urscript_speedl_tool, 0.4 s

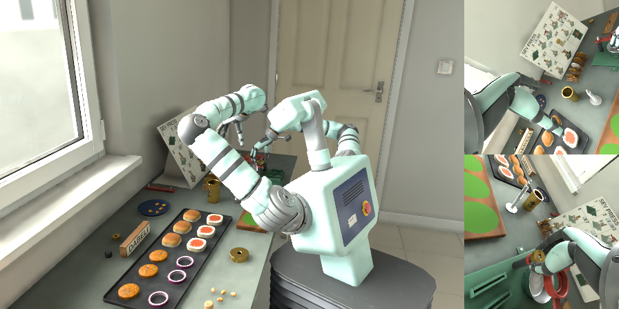R 129 625 1538, 0 100 2, -97 0 -25, 22, tips 12 20 105, 18 56 105, 3 55 105. L 1 445 1288, 0 100 0, 76 0 -65, 81, tips 13 10 103, 18 -89 104, 3 -90 105. Base. Camera 1531, 0 36 93, 100 -1 0

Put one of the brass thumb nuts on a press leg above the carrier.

speedl(in_tool([-0.001, -0.001, -0.001, 0.00, 0.00, 0.00]), a=5) # right
rq_move(159) # right
set_thumb([-0.001, -0.016, 0.001]) # right
set_index([0.000, 0.016, 0.001]) # right
set_middle([0.000, 0.016, 0.000]) # right
speedl(in_tool([0.000, 0.000, 0.000, 0.00, 0.00, 0.00]), a=5) # left
rq_move(0) # left
set_thumb([0.000, 0.000, 0.000]) # left
set_index([0.000, 0.000, 0.000]) # left
set_middle([0.000, 0.000, 0.000]) # left
set_base([0.000, 0.000, 0.000])
